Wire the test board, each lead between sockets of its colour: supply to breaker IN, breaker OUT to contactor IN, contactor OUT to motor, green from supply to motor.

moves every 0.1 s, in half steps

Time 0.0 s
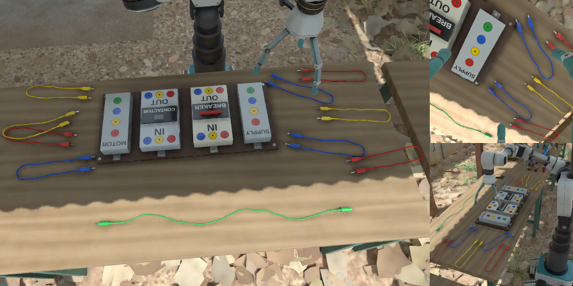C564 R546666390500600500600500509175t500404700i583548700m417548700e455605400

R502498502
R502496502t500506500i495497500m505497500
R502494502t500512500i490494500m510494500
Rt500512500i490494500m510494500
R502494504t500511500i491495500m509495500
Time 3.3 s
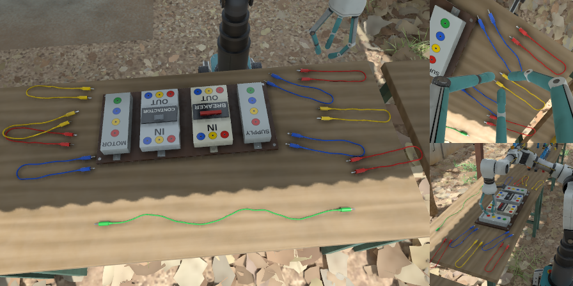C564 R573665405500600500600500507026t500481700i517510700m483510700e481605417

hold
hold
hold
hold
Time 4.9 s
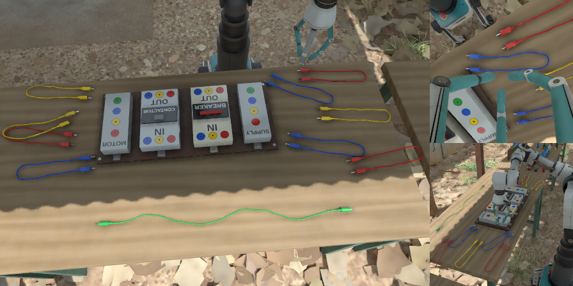C564 R564685417500600500550500413026t500481700i517509700m483509700e473603416

R473568536500622500500
R472572534500620500500e488496501
R473578536500614500500e490496501
R472582534500604500500
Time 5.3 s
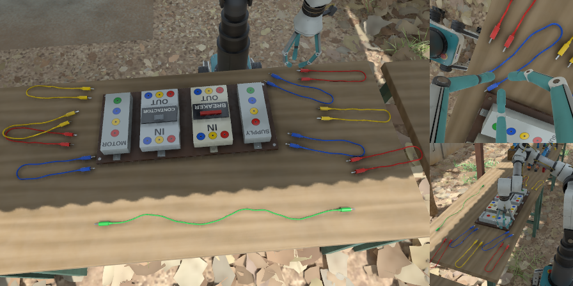C564 R560696422500600500489500401026t500481700i517509700m483509700e471602417

R474580532500576500500
R478572528500546500500
R485550519
hold
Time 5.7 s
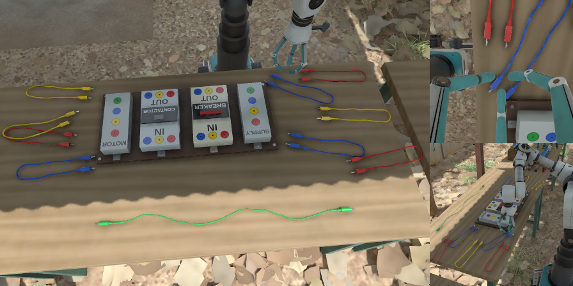C564 R556708426500600500458500409026t500481700i517509700m483509700e470604416

R498510506
hold
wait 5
R502498500
hold
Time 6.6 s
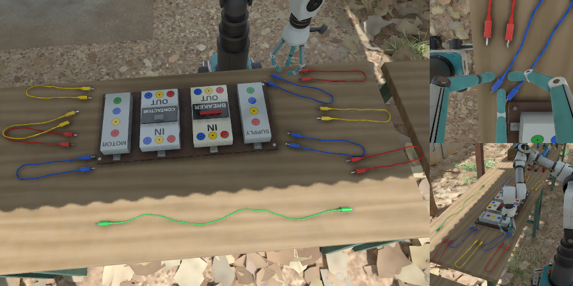C564 R556709426500600500457500410026t500481700i517509700m483509700e470605416

hold
hold
hold
R490512503
R480528501
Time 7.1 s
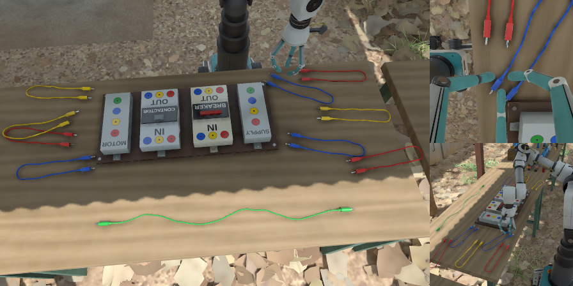C564 R555710426500600500457500410026t500481700i517509700m483509700e470605416

R470544502
R470550500
R478548502
R488542503e498520494
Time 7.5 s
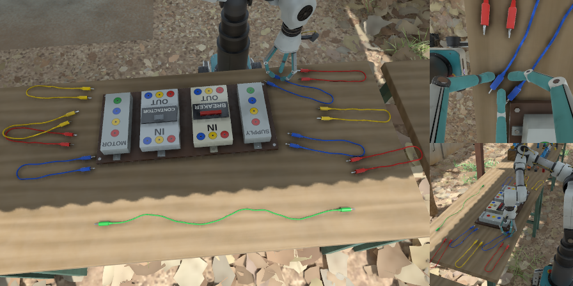C564 R551716426500600500457500410026t500481700i517509700m483509700e467609414

R494536502
R498530502
R500520502
Rt500503500i497499500m503499500
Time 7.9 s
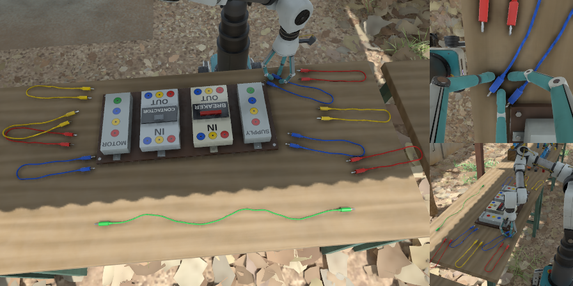C564 R550720426500600499457500410025t500481700i516509699m483509699e467610414

Rt500505500i496498500m504498500
hold
Rt500505500i496497500m504497500
Rt500505500i496497500m504497500
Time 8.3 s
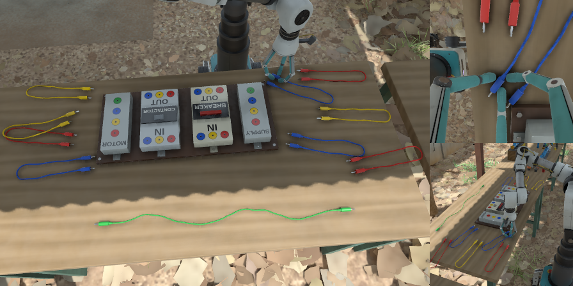C564 R550720426501600500457500410019t500483700i513508699m487508699e467610414

R500514500500502502500t500505500
Rt500505500i496497500m504498500
Rt500505500m503498500
Rt500505500i496497500m503498500
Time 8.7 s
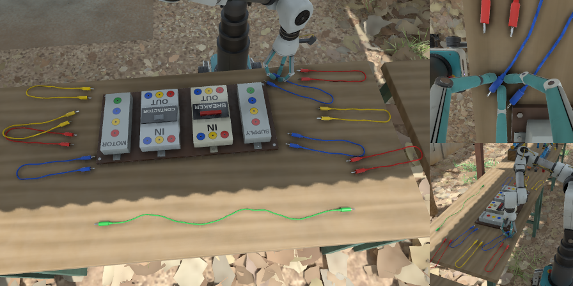C564 R551720427501600501456501410013t500484700i509506699m490506699e467611414

Rt500501500i501500500m504497500
Rt500504499i497498499m503498499
Rt500510497i490494496m510494496
Rt500516495i483490493m516490493
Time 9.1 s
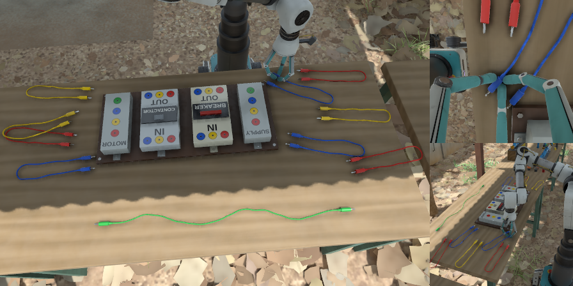C564 R551720427501600501456501410008t500485699i506505698m494505698e467611414

Rt500516494i483489492m516490492
Rt500516495m514490493
hold
Rm512491494
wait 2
R500478500
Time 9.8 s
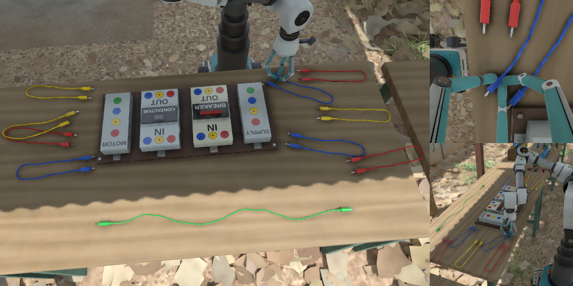C564 R551720427501600501456501410006t500485698i505504698m496504697e467611414

R500444502500498498500
R498404500501490486500
R494378498502480470500t500510497i491493496m507493497e385460518
R481376489500470452500t500511497i490492496e337484524
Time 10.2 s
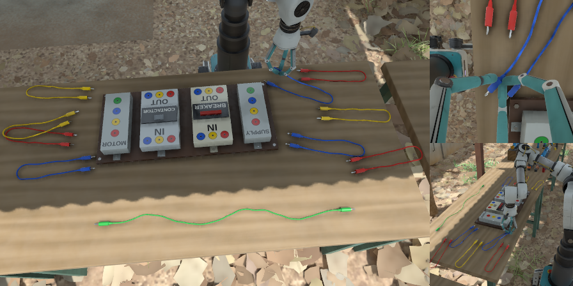C564 R551710426506600501460503408006t500486699i505505698m496505697e460606415

R468390474500464440500t500513496i488491494m509491495e300514533
R455412459495458432500t500515495i486490493m512490494
R446434446491458428500i485489493
R439458436487458427500
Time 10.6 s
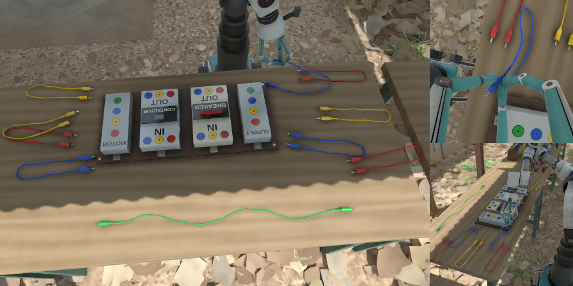C564 R547695421538593504482512402006t500486699i505505698m496505698e430611421

R437472428484460425500
R434486425480462423500
R434494421476466424500t500510497i491493496m507493497
R430502415470470424500
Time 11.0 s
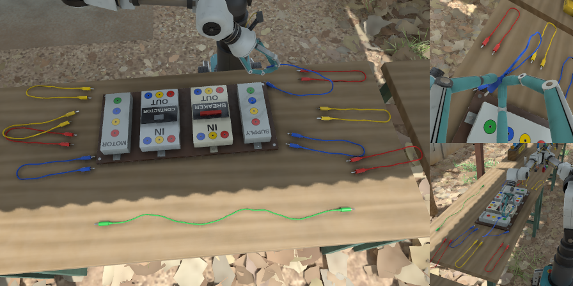C564 R540690412566575508504507400006t500486699i505505698m496505698e403629435

R429510411469474426500i491492496
R431524413469480434500
R438538422474486444500
R456550445481492463500
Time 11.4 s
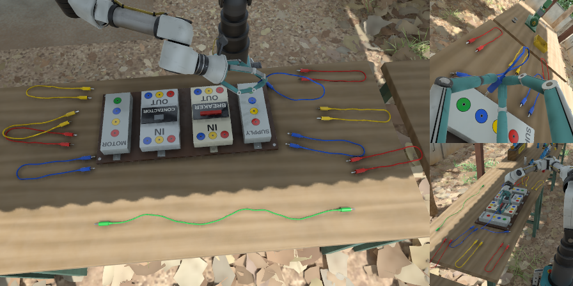C564 R530691398589544509517486402006t500486699i506505698m495505698e392647446

R476554472488496479500
R493540490
R500524500
R502510502
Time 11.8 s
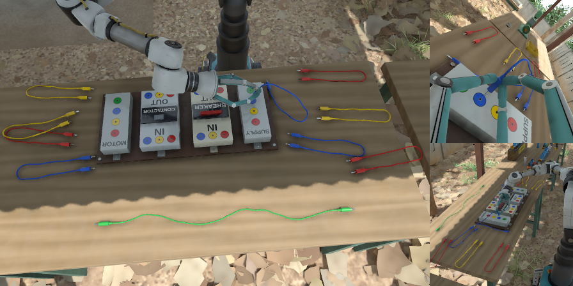C564 R526697394593536509517480404006t500486699i505505698m495505698e392655448

hold
hold
hold
hold
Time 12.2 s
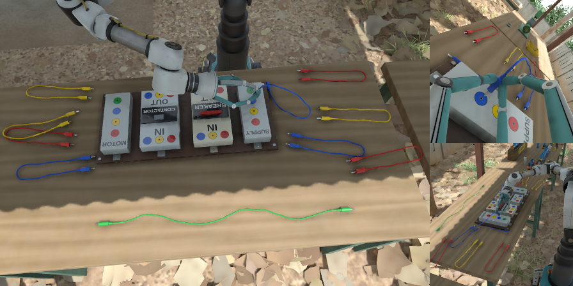C564 R526698394593536508517479404006t500486699i505505698m495505698e392655448

hold
hold
hold
hold
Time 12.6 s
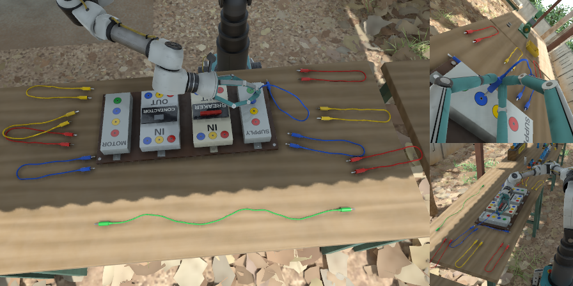C564 R526698394593536508517479404006t500486699i505505698m495505698e392655448

hold
R502504502e502498496
R504512500
R504516500
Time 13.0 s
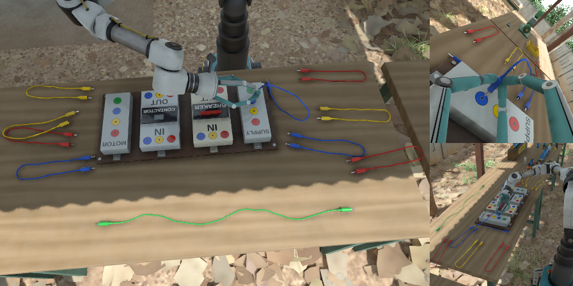C564 R527699394593536509517479404006t500486699i505505698m495505698e392655447

R502516500
R502514502
R500510502
R494506500
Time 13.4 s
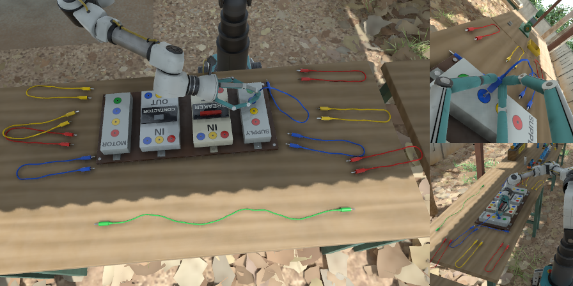C564 R527701393593536509517479404006t500486699i505505698m495505698e393656447

R488500501
R482498499
R480500499t500511497i490491495m507492496
R484502499
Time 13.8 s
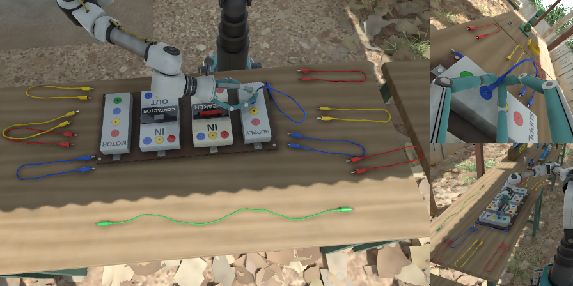C564 R524702393593536508517479404006t500485699i506505698m496505698e392656448

R490504501t500513496i488489494m509491495
R496506502500498502500t500515495i486488493m511490494
R500508502t500516494i485488492
R502510504m511490494
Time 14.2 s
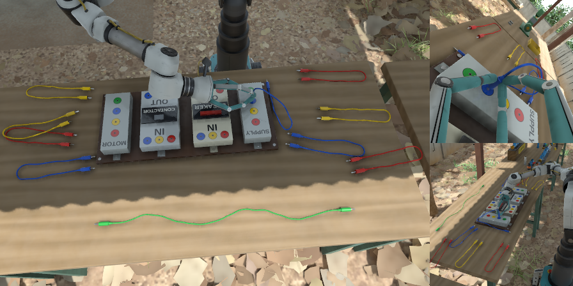C564 R523702393593536509517479404005t500486699i506505698m496504697e391656449

R502512504
hold
hold
hold
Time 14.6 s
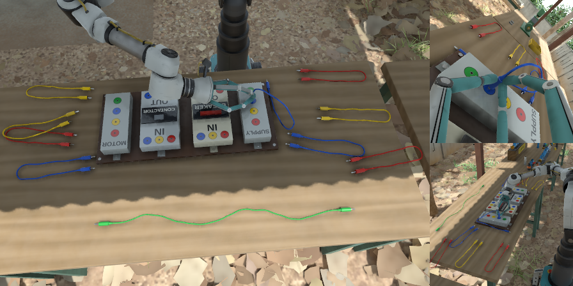C564 R523703393593536509517479404005t500487698i506505698m496504697e392656449

hold
hold
hold
R502500502t500511496i488489494m508492495
R504496502500500504500t500504499i495496498m503497499
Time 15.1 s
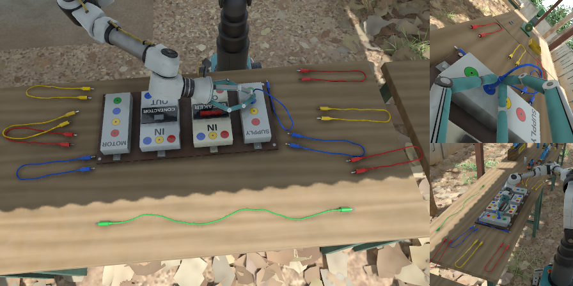C564 R523703393593536509517479404005t500486698i506505698m496504697e392656449

R506488504499502520500t500499500i500501500m499500500
R508482505499506542500t500499500i501501500m499501500
R515472509499510568500t500499500i501501500m498501500
R521464511498514588500t500498500i502500500m498501500e545366435
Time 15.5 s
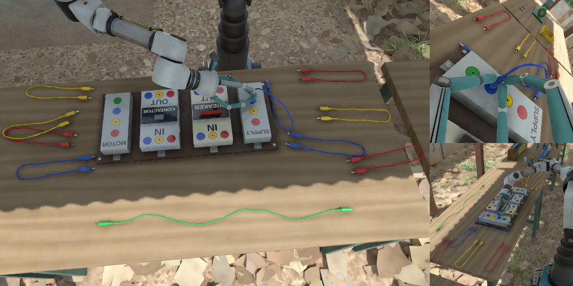C564 R523702394583555508519484403010t500484699i507507698m494506698e392649446

R525462510498516604500t500497500i503501500m498501500e584352410
R527466508496520615500t500499500m499501500e630346390
R526472504496522615500t500502500e670346387
R526478502494522611500m501499499e693358398
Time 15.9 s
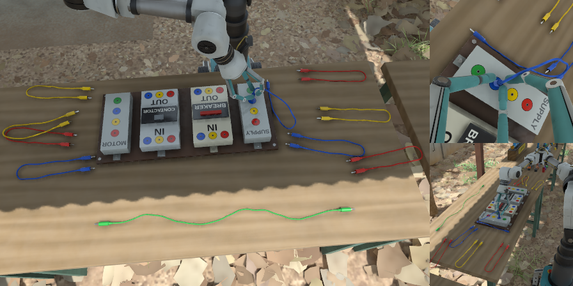C564 R524701395540591503517496402014t500484699i510508698m492508698e408627430

R522482500495520595500m501498499
R518486503495514575500t500500501i502499501m497498501
R510490503498510550500
Rt500505499i494495498m504496499
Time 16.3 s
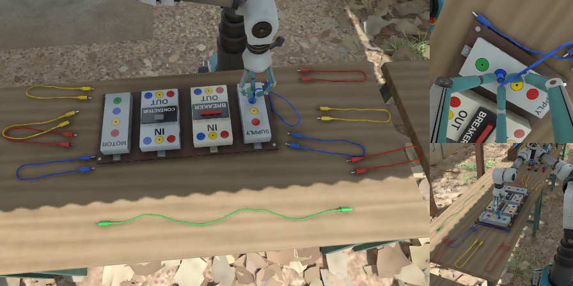C564 R525699394505600500511499401015t500484700i512507699m490506699e434611419

Rt500503500i499499500m499500501
Rt500505498i494497498m505497498
Rt500509497i490494496m510494496
Rt500514494i482490492m518490492
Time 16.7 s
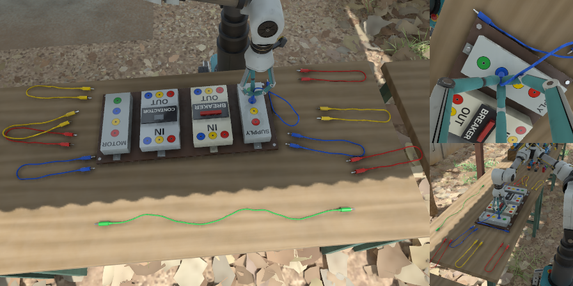C564 R524699394500600500510500400002t500491698i506504697m495503697e437610419

Rt500510497i487492495m513493495
Rt500510497i487492495m513493495
R502502502i487491494
R502508502t500512496i486491494m514492494
